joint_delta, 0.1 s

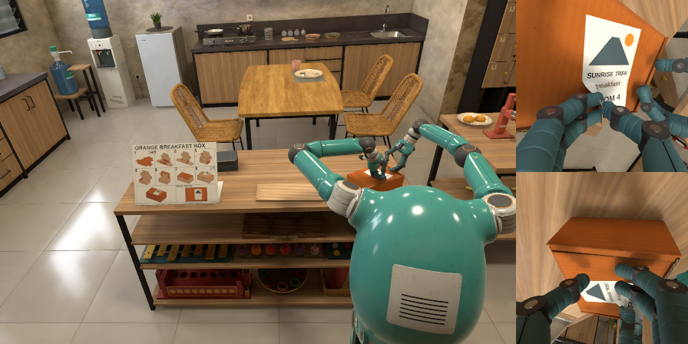R joints 119 27 -84 34 -50 83 -14, 632 35 905, -18 47 -86, -73 -65 -21, 29, tips 0 -23 146, 12 23 146, -12 22 147. L joints 101 67 -66 116 -103 62 40, 541 73 907, 37 -39 -84, 71 -47 53, 0, tips 0 6 145, 12 -7 147, -12 -6 146. Torso joints 387. Base. Camera -890 245 1813, 80 25 -54, 26 -96 -6

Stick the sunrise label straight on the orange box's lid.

R491496499501499493497507t500500500i500514504m500500500 L480520516509503461494500t500487493i500512494m500512494 B500500500
